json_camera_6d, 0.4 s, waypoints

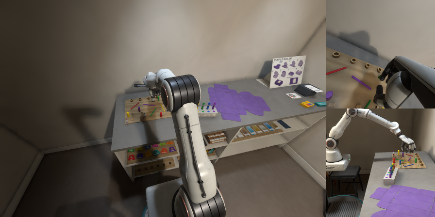R -74 -83 1001, 1 72 70, 12 -69 71, 6, tips 25 47 154, 25 87 156, 9 61 105, -14 57 94, -31 56 85. Base. Camera 1519, 0 -72 -69
{"arm": {"position": [-0.074, -0.083, 1.001], "rotation": [-0.993, -0.073, 0.094, 0.118, -0.693, 0.712], "gripper": 0.006, "thumb": [0.025, 0.047, 0.154], "index": [0.025, 0.087, 0.156], "middle": [0.009, 0.061, 0.105], "ring": [-0.014, 0.057, 0.094], "little": [-0.031, 0.056, 0.085]}, "base": [0.000, 0.000, 0.000]}

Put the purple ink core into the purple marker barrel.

{"arm": {"position": [-0.082, -0.068, 1.017], "rotation": [-0.992, -0.084, 0.096, 0.128, -0.687, 0.715], "gripper": 0.006, "thumb": [0.025, 0.046, 0.154], "index": [0.025, 0.086, 0.156], "middle": [0.009, 0.062, 0.105], "ring": [-0.014, 0.057, 0.094], "little": [-0.030, 0.056, 0.085]}, "base": [0.000, 0.000, 0.000]}
